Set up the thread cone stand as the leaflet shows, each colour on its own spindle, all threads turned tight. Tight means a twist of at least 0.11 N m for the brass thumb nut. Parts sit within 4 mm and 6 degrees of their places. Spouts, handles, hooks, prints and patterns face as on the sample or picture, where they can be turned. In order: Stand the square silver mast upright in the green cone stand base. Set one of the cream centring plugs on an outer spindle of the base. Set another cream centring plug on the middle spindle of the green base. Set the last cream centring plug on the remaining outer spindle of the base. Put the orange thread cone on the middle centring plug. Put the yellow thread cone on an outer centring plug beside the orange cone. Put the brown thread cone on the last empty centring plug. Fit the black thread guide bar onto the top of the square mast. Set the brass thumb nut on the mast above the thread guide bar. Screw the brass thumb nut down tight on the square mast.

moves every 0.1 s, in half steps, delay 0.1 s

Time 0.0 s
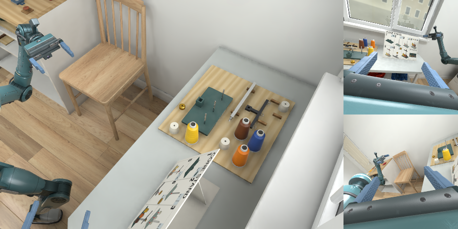C555 R433671297507507599593535491110e379723237 L397676426569508428428500431110e328738449

hold
R500494500 L500494500
R500480500e500480500 L500480500e501480501
R500466500e500464500 L500466500e499464499
R500458500e500458500 L499458499e499458499
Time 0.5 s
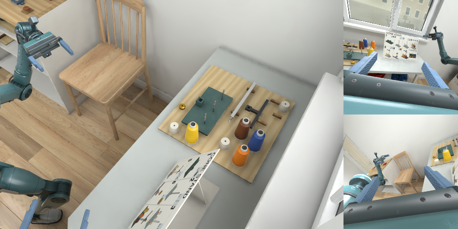C555 R433666297507507599593535491110e379718237 L397672426569508428428500431110e328733449

R500464500e497462500 L500464500e500462497
R500476500e497474500 L500476500e500474497
L500492500
hold
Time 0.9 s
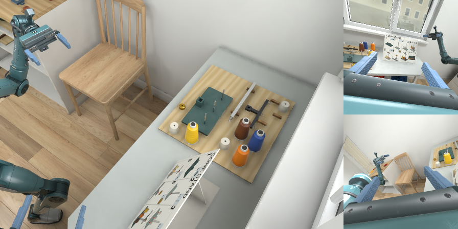C555 R433661297507507599593535491110e379713237 L397666426569508428428500431110e328728449

hold
R500498500
hold
hold
B502503499
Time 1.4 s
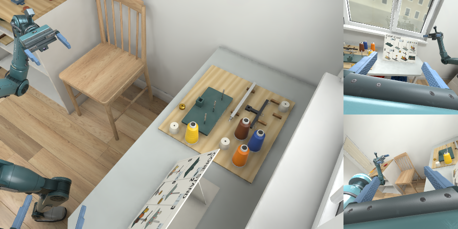C555 R433661297507507599593535491110e379713237 L397666426569508428428500431110e328728449

B505507496
B508511494
B511514492
B514517491
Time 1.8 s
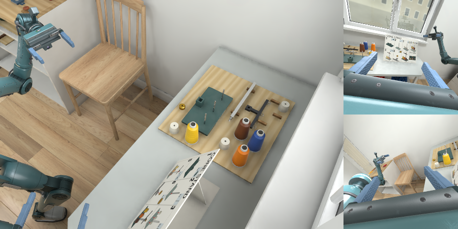C555 R435661299509507599593535489110e381713240 L402666429568508427427500432110e333728453

B516520489
B518524487
B521527485
B523529484
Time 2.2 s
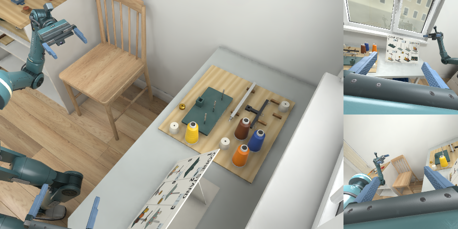C555 R442661305513507599593534485110e385713247 L414666436565508424424500435110e346728462

B525531483
B526533482
B527535481
B529536480
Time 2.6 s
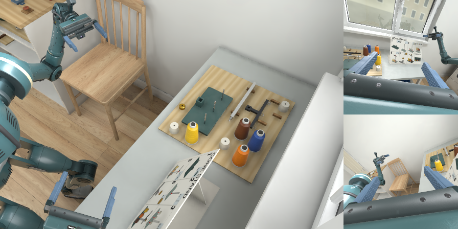C555 R453661312519507598592535480110e392713257 L432666444560508421420500439110e365728474

B529536480
B529537480
B530538480
B530537480
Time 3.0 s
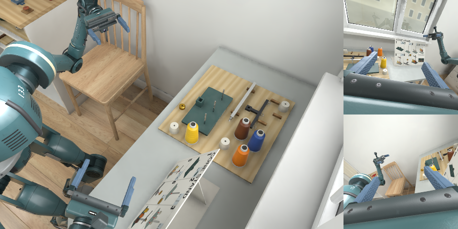C555 R465661319525507597590534474110e401713269 L452666452555508417417500445110e387728487

B529536480
B527535480
B526534482
B525532483
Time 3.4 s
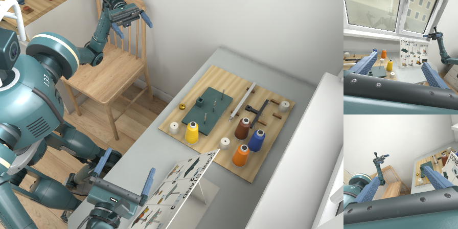C555 R476661325530507595589535469110e410713279 L472666459550508414414500450110e409728497

B524530483
B522527484
B520525487
B517522488
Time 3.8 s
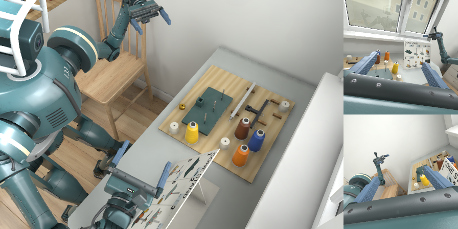C555 R486661329535507593587535465110e418713286 L488666463546508412411500454110e428728504

B514519490
B512515492
B509512494
B506508495
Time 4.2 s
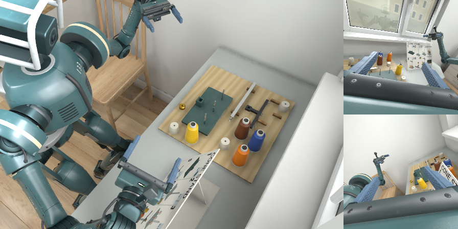C555 R492661332537507593586535463110e422713290 L497666466544508410410500456110e438728508

B504504497
hold
hold
hold
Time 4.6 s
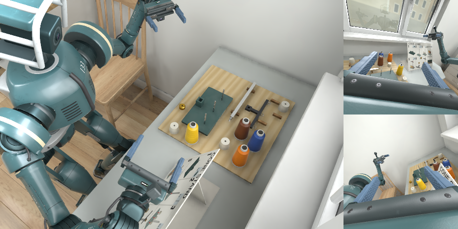C555 R493661332538507592586535462110e423713291 L499666466543508410410500457110e439728508

hold
hold
B501502499
B506507496
B513515491
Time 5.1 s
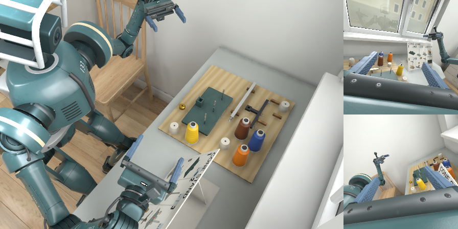C555 R493660332538507592586534462110e424713291 L500666466543508410410500457110e441728509

B519523486
B522528484
B523529483
B522527484
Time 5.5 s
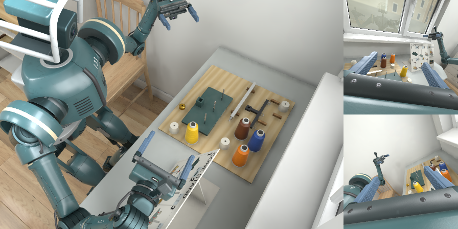C555 R503661335542507590584535458110e431713298 L515666468539508408408500461110e458728514

B518522487
B513515491
B506507495
hold
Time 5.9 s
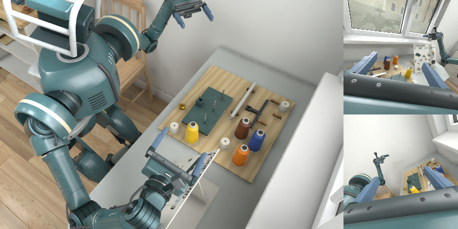C555 R509661337545507589582535455110e436713301 L526666469536508407407500464110e470728517

hold
hold
hold
hold
L512510492500500500460
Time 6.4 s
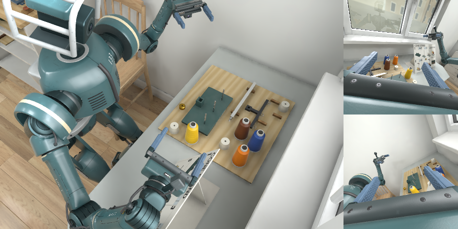C555 R508661336545507589583535455110e435713301 L525666469536508407407500464110e470728517

L531524485500500500460
L551544474503500500460
L568560465510502498460
L575572461524506498460
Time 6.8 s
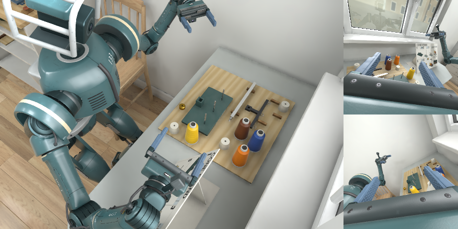C555 R508661336545507589583535455110e435713301 L533673465535509407406501465086e471729515

L572578461541510497460
L567576464554512495460
L560570471562514492500
L554566477566516493500
